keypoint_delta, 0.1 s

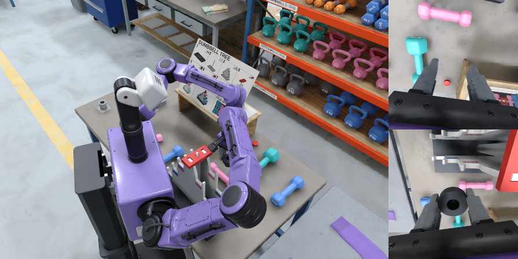R 123 872 736, 1 100 1, -77 0 63, 45. L 157 949 961, 1 100 0, -63 0 78, 52. Base. Camera 1181, -1 70 72, 100 1 0

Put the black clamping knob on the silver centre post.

R448464508487500509512500489 L500500500
